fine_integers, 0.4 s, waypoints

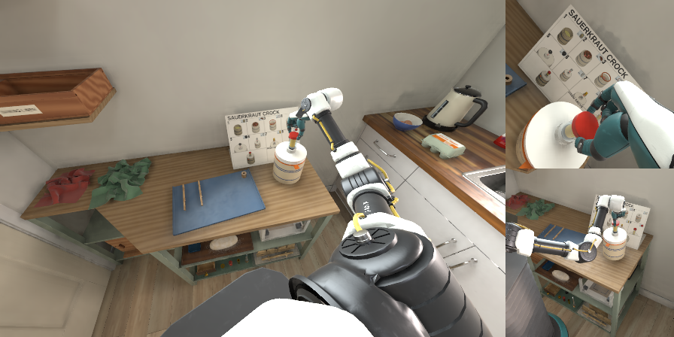R 517 -552 1076, 1 0 -100, 100 -1 1, 27, tips 15 17 124, 15 73 125, 6 45 63, -10 43 56, -22 42 51. Base. Head -32 46. Camera 61 -49 1535, 59 -36 -72, -53 -85 0
51678,-55181,107623,22246,22057,107,2714,1481,1699,12423,1504,7303,12536,645,4522,6333,-1021,4315,5625,-2210,4199,5102,0,0,0,-5566,8045

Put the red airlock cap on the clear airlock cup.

51687,-55181,107629,22248,22055,110,3640,1474,1043,12382,1483,8148,12548,645,4423,6633,-1013,4128,5852,-2209,4097,5204,3,1,2,-5557,8044
